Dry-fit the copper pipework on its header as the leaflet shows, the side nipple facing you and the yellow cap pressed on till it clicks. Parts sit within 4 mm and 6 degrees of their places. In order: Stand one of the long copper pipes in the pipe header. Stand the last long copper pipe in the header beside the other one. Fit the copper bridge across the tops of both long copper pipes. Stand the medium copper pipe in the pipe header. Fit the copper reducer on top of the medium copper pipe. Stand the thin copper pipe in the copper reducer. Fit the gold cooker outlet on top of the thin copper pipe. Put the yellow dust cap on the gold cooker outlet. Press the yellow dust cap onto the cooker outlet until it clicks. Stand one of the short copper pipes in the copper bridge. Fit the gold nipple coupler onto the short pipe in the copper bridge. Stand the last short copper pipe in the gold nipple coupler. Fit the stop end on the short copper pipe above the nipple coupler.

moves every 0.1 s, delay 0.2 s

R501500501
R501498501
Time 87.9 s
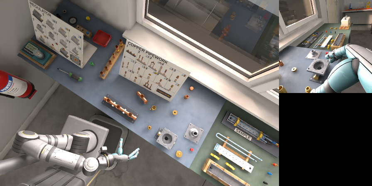C579 R492723225539562568585503448080t513490603i518589604m503590605e377693232

R501493501e500493500
R501485501e500485500
R501477500e500477500
R501470500e500474501
R501468500e500473501
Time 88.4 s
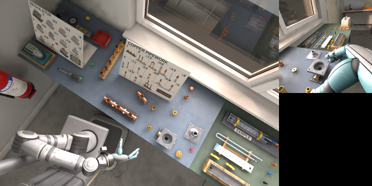C579 R492721225539562568585503448080t513490603i518589604m503590605e377692233

R501470501e500473501
R501472501e500473500
R501473501e500473500
R501473501e500473500
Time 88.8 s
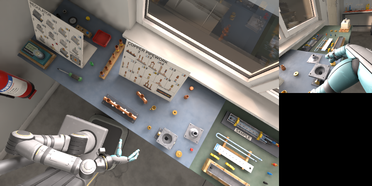C579 R492711225539562568585503448080t513490603i518589604m503590605e377683233

R501474501e500473500
R501473501e500473500
R501473501e500473500
R501473501e500473500
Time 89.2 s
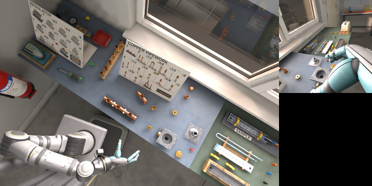C579 R492702225539562568585503448080t513490603i518589604m503590605e377674233

R501474501e500473500
R501477501e500473499
R501483501e499476498
hold
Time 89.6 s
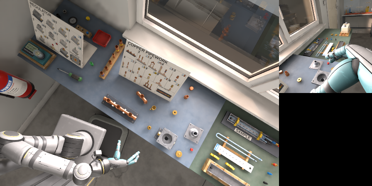C579 R492693225539562568585503448080t513490603i518589604m503590605e377665233

hold
hold
hold
hold
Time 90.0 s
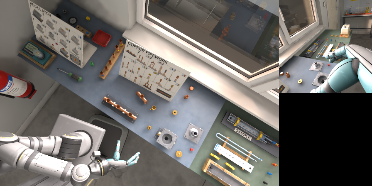C579 R492689225539562568585503448080t513490603i518589604m503590605e377659232

R502500500502500500500
R503501498506501501500
R505503495512502502500e508493497
R508504491519504502500e513489495
R510506485525506502500e518486493
R514506479531509501500e523483489
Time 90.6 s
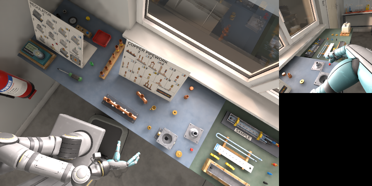C579 R493689224539558571585507447080t513490603i518589604m503590605e378659231

R522508481530510501500e529480483
R534509500519505501500e534479477
R544510529504497501500e537481473
R549512557492490500500e540483474
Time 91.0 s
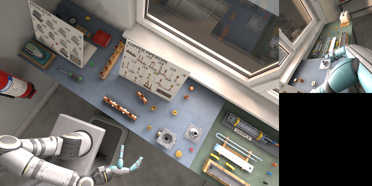C579 R497690219545535582580525446080t513490603i518589604m503590605e385653228

R547514580486485500500e544485479
R539516598483483499500e547487486
R528520613482481498500e549488495
R513523625482480498500e549490504
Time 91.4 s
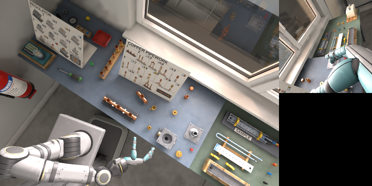C579 R512694232539535585584526452080t513490603i518589604m503590605e398647219

R495527633482478497500e547493514
R475530638481477497500e543496523
R454534636481477496500e536498531
R435536630481477495500
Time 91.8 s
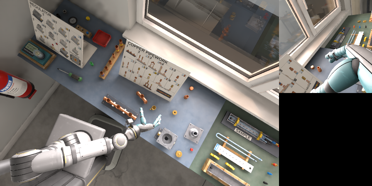C579 R518702270520552583593516467080t513490603i518589604m503590605e415643219

R418537620482477495500
R404538605482477495500
R395539588482478496500e502507542
R393539570483479496500e495508540
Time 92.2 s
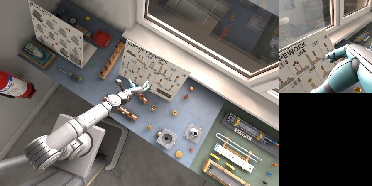C579 R501714312503568573599507489080t513490603i518589604m503590605e425643230

R395537553484480495500e489509537
R401534537486482495500e486509532
R411530524488485495500e484508526
R424525514489487496500e485508521
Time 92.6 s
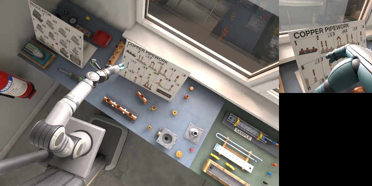C579 R467728337491582557599503512080t513490603i518589604m503590605e426646244

R439520508491490497500e487507516
R456515504493492498500e490505511
R473509501
R487505500
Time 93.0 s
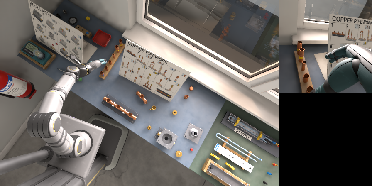C579 R440737344488589544596500527080t513490603i518589604m503590605e421648252

hold
R499500500
hold
hold
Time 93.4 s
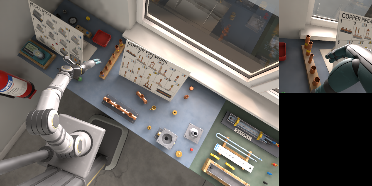C579 R433740344487591540595500531080t513490603i518589604m503590605e419649254

hold
hold
hold
R502499500
hold
hold
R502500500
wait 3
B502502494
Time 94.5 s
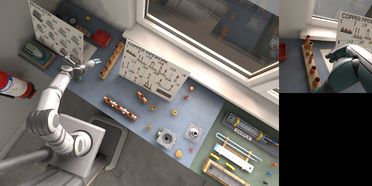C579 R433739344487591540595500531080t513490603i518589604m503590605e419649253

B507508479
B514515461
B519520448
B521521444
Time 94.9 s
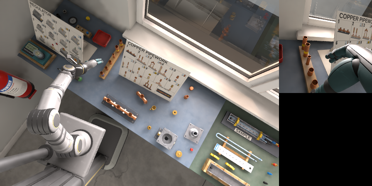C579 R437739345488590541596500527080t513490603i518589604m503590605e419649255

B520519448
B515515459
B508508477
hold
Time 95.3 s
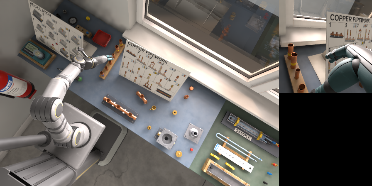C579 R453740352495591542599500511080t513490603i518589604m503590605e421649265

hold
hold
hold
hold
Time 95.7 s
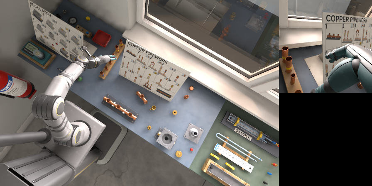C579 R456739352496591542600500509080t513490603i518589604m503590605e422649267

hold
R502503507499503500500t500503501i500497501m500497500
R503506515499506500500t500509501i500491501m500491500
R506511528498510500500t500512501i500489501m500488500
R509516538498514500500t500512500i500488500m500488500
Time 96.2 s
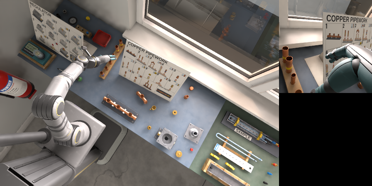C579 R456740353497591542600500507080t513491604i518587605m503588605e423650269

R512523546498516500500t500511500i500490500m500488500
R513527550500517500500t500511500i500489500m500488500
R514529547501516500500t500505500i500497500m500498500
R513528541502513500500t501517498i500490499m500495499
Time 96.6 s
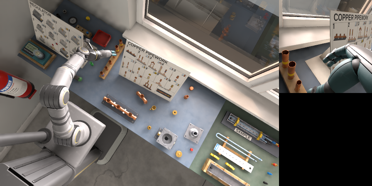C579 R459744364502592540600500494057t513504605i518574606m503574605e424657280

R511524531503509499500t500503500i500497500m500496500
R508518522503506499500t500509499i500493499m500494499
R505510513502504499500t500496500i500501500m500498500
hold
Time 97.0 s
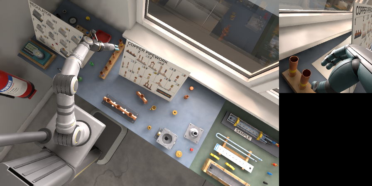C579 R463754379509591540597500478035t513517604i518564605m504566605e426676296

hold
hold
hold
R503507501
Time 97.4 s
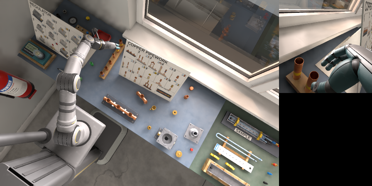C579 R464756381511591541597500475038t513514604i518565605m504565605e426678297

R505514501
R507522502
R508526503
R507529504
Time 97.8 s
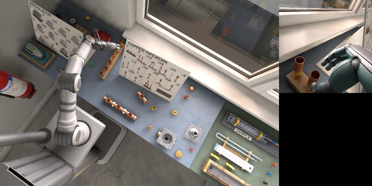C579 R465759382511591541597500475038t513514604i518565605m504565605e427680298

R506529504t500502500i500497500m500498500
R504526504i500498500m500499500
R503522503t500505500i500497500m500499500
R502514501t500499500i500501500m500501500
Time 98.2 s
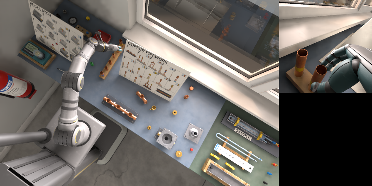C579 R467769383511591541597500475036t513515604i518563605m504564605e428688301

Rt500503500i500497500m500499500
Rt500501500i500499500
Rt500502500i500498500m500499500
Rt500505500i500497500m500499500
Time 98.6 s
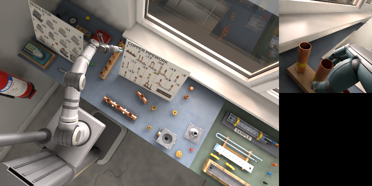C579 R468773384511591541597500475033t513517604i518562605m504563605e428691302

Rt499503500i500495500m500496500
Rt499508500i500491500m500490500
Rt500508500i500495500m500489500
Rt500503500i500495500m500496500
Rt500498500i500499500m500496500
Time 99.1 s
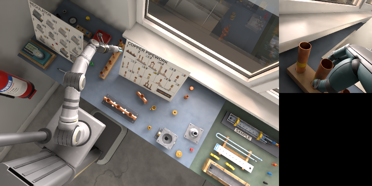C579 R468773383511591541597500475023t513521604i518556605m504559605e428691302

Rt500503499i500496499m500500499
Rt501506499
Rt501507499i500496499m500500499
Rm500499500
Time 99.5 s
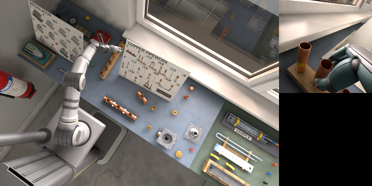C579 R468773383511591541597500475017t512523604i518553605m504553605e428691302

Rt500503499i500497499
hold
hold
R501491500
R501482500
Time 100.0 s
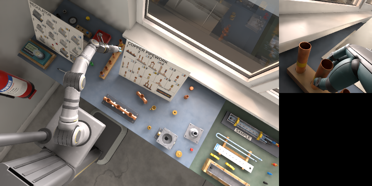C579 R468773383511591541597500475017t513524604i518553605m503553605e428691302

R500472499
R500466497500501501500e497477492
R499457489500505501500
R498451479500509500500t501505499
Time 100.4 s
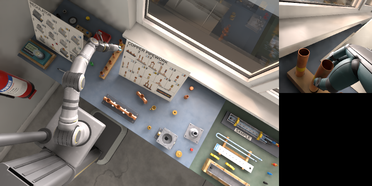C579 R468766383511591541597500475017t512523604i518553605m503553605e428686300

R497451465500514500500t501506499i499497499
R495458452501517500500
R494469442500520500500
R492479436500521500500t501505499i500496499
